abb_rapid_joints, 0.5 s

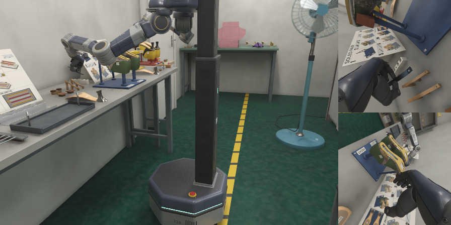R joints 75 75 -54 97 106 -89 -79, 464 -308 1123, 50 0 -86, 0 100 0, 70, tips 15 4 124, 21 89 125, 4 89 125, -13 90 122, -27 90 109. L joints 30 66 -62 56 85 -63 -88, 674 143 955, 49 0 -87, -1 100 0, 1, tips 17 -34 106, 18 -56 108, 7 -44 66, -10 -42 58, -21 -41 53. Torso joints 600. Base. Camera -380 1421 1203, 31 -89 -32, -95 -32 -3
T_ROB_R: MoveAbsJ [74.9,74.7,-54.4,96.5,106.3,-89.0,-78.6], vmax, fine, tool0;
T_ROB_R: g_MoveTo 70.0;
T_ROB_R: Set_thumb [14.8,4.1,124.0];
T_ROB_R: Set_index [21.1,89.1,125.4];
T_ROB_R: Set_middle [4.5,89.0,125.4];
T_ROB_R: Set_ring [-12.5,89.9,121.9];
T_ROB_R: Set_little [-27.1,89.6,109.0];
T_ROB_L: MoveAbsJ [30.1,66.3,-61.7,56.3,85.1,-62.9,-87.5], vmax, fine, tool0;
T_ROB_L: g_MoveTo 1.1;
T_ROB_L: Set_thumb [17.4,-34.1,106.2];
T_ROB_L: Set_index [18.5,-56.1,108.1];
T_ROB_L: Set_middle [6.6,-44.3,65.7];
T_ROB_L: Set_ring [-9.7,-42.2,58.1];
T_ROB_L: Set_little [-21.5,-41.1,52.8];
Set_torso [599.9];
Set_base [0.0,0.0,0.0];

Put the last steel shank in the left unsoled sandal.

T_ROB_R: MoveAbsJ [74.9,74.9,-54.3,96.5,106.4,-89.1,-78.6], vmax, fine, tool0;
T_ROB_R: g_MoveTo 70.4;
T_ROB_R: Set_index [21.1,89.7,125.3];
T_ROB_R: Set_middle [4.5,88.9,125.4];
T_ROB_R: Set_ring [-12.4,90.5,121.9];
T_ROB_R: Set_little [-27.5,91.5,109.0];
T_ROB_L: MoveAbsJ [34.7,75.3,-61.2,71.9,86.5,-70.4,-70.5], vmax, fine, tool0;
T_ROB_L: g_MoveTo 0.0;
T_ROB_L: Set_thumb [17.5,-36.1,104.5];
T_ROB_L: Set_index [18.8,-51.7,105.8];
T_ROB_L: Set_middle [6.6,-44.3,65.6];
T_ROB_L: Set_ring [-9.8,-41.5,58.4];
T_ROB_L: Set_little [-21.2,-41.1,52.7];
